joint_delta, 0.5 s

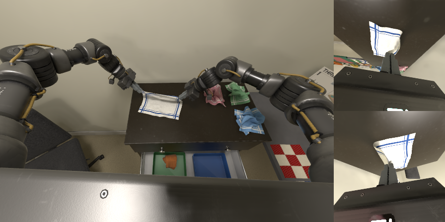R joints 69 26 -80 82 -56 -1 59, 587 -59 484, 10 58 -81, -99 17 0, 2. L joints 83 28 -105 62 -54 35 31, 617 181 496, -10 -58 -81, 98 -17 0, 2. Torso joints 934. Base. Camera 120 3 1053, 54 2 -84, 4 -100 0

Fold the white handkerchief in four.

R471502490552501444527498 L464549522606517408527499 B500500500
